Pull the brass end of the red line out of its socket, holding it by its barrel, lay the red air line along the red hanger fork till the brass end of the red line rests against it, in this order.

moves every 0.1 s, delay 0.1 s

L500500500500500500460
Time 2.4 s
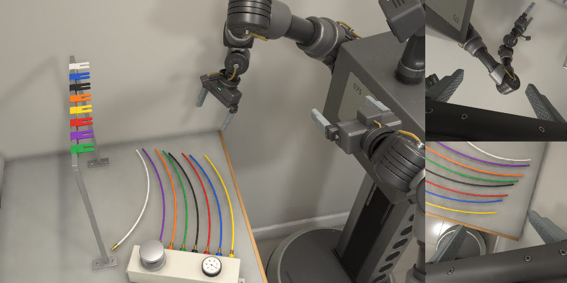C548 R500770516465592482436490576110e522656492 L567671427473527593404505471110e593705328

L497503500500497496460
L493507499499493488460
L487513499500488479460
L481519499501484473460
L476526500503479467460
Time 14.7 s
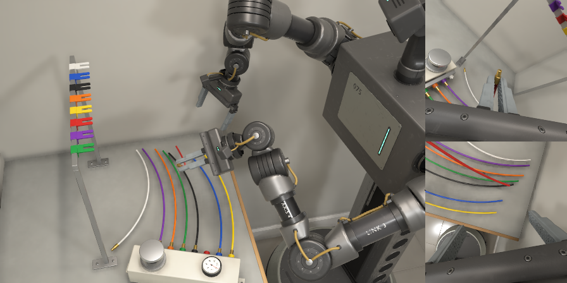C548 R500770516465592482436490576110e522656492 L477733441408537490472452583008e558752388

L475457510487510510500
L473458509487509510500
L471459509486509511500
L468462509486510511500
L466465507487510511500
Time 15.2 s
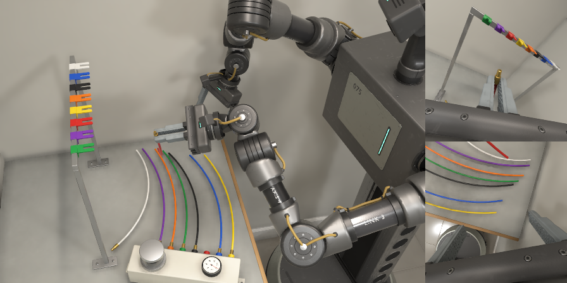C548 R500770516465592482436490576110e522656492 L463711446402518499494472596008e551736388

L463470505487510510500e492464496
L462474502487509510500
L464481500489508509500
L469488499491507507500
L476494497493505505500
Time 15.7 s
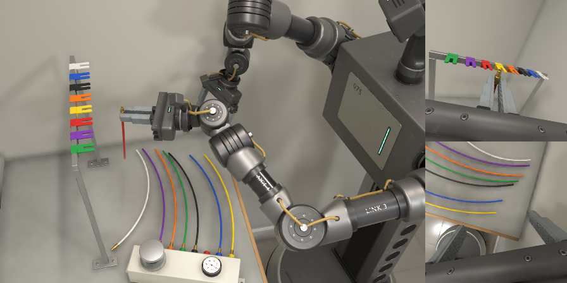C548 R500770516465592482436490576110e522656492 L444698448401503512512494599008e548721388

L481497496496503504500
L490500497
hold
L500500500500500500500
hold
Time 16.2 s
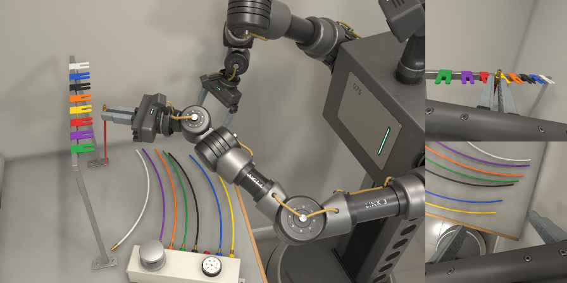C548 R500770516465592482436490576110e522656492 L437697446401499516516500599008e548719389

hold
hold
hold
L494502500
L487504499500501500500
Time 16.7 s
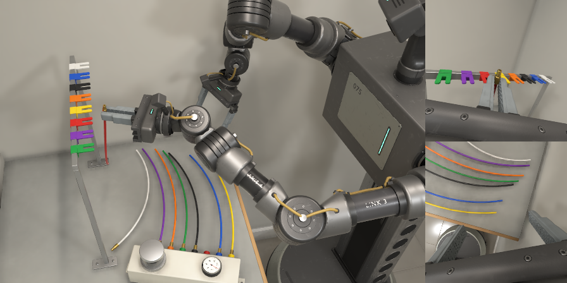C548 R500770516465592482436490576110e522656492 L437697446401500516516500599008e547719389

L483505498
L483504497
L485502498500500499500
L487500498
L489500497
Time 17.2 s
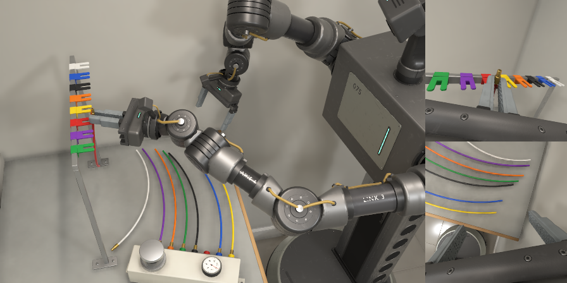C548 R500770516465592482436490576110e522656492 L429699445401500517517500599008e546718394

L491501499
L493501499
L496501499
L498501500
hold
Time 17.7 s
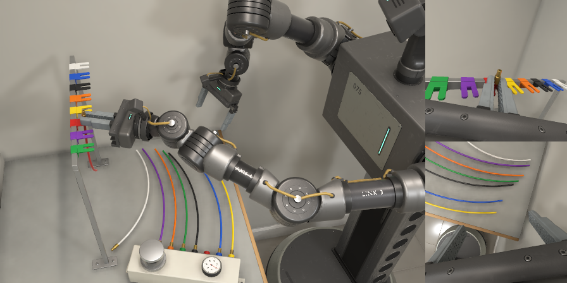C548 R500770516465592482436490576110e522656492 L425699444401501517517500599008e546716398

hold
hold
hold
hold
hold
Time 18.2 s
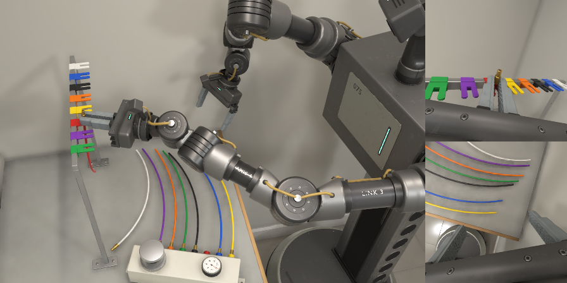C548 R500770516465592482436490576110e522656492 L425699444401500517517500599008e546716398

hold
hold
L500500500500500500515
hold
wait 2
L500500497
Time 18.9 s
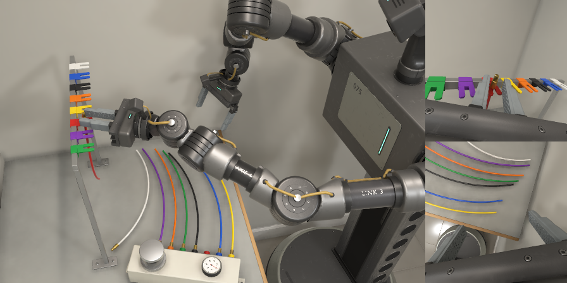C548 R500770516465592482436491576110e522656492 L425699445401500517517500599023e545716399

L504499496
L510498495e503502484
L519497493500500499500
L526496493499500497500
L526498495499500492500
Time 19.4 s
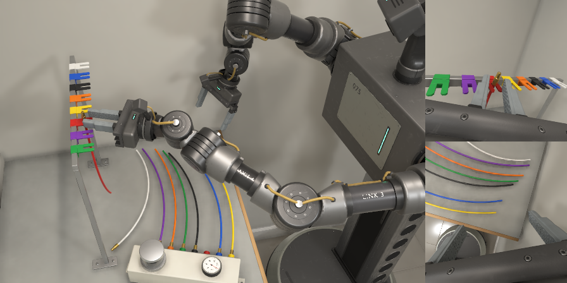C548 R500770516465592482436491576110e522656492 L430699443401501517517500599023e547717390

L523501497498500487500
L520502498497500484500
L519502497496500483500
L520502496496500482500
L520502496497500482500e497478513
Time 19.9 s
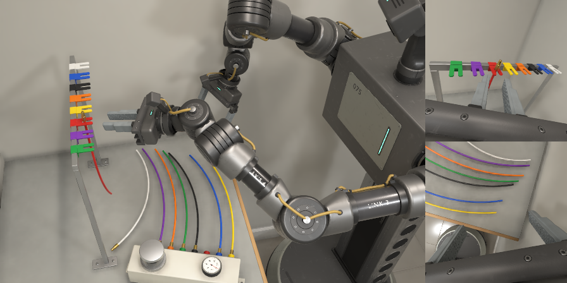C548 R500770516465592482436491576110e522656492 L442699441405525516516500599023e547713389

L520502496497500483500e497474513
L520502497497500484500e497474515
L519502498497501485500
L516502498498500488500
L511501499498500492500
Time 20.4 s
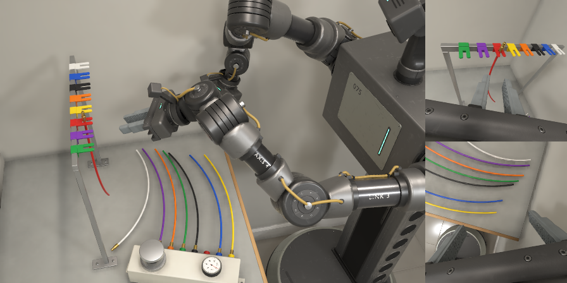C548 R500770516465592482436491576110e522656492 L451700440414549515517500599023e546704394

hold
hold
hold
L500500500
hold
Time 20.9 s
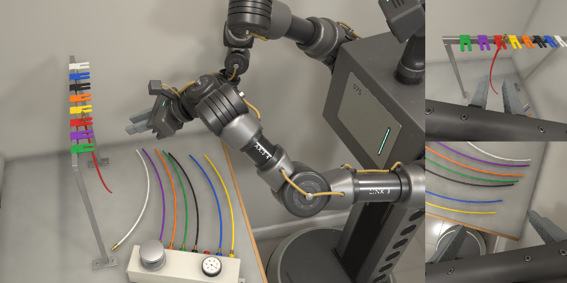C548 R500770516465592482436490576110e522656492 L453700440417555514517500599023e546700396

hold
hold
hold
hold
hold
hold
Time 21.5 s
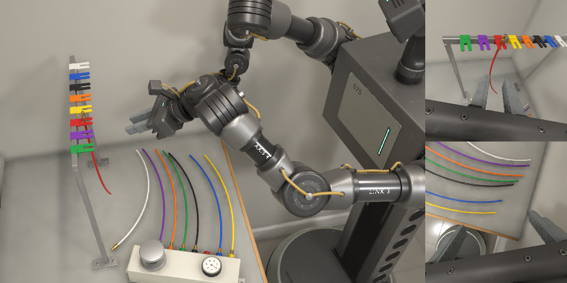C548 R500770516465592482436490576110e522656492 L453700440418555514517500599023e546700396

hold
hold
hold
hold
hold
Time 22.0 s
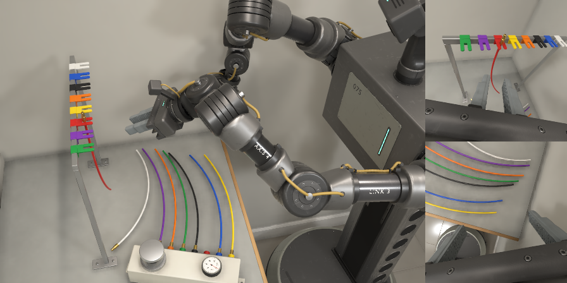C548 R500770516465592482436490576110e522656492 L453700440418555514517500599023e546700396

hold
hold
hold
hold
hold
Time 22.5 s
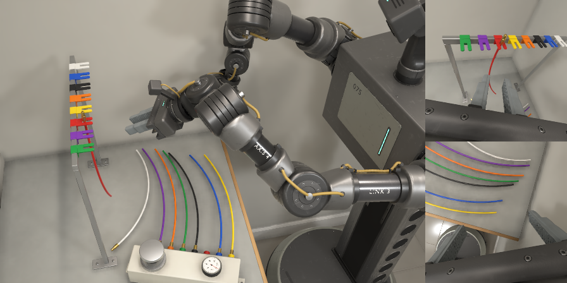C548 R500770516465592482436490576110e522656492 L453700440418555514517500599023e546700396

done
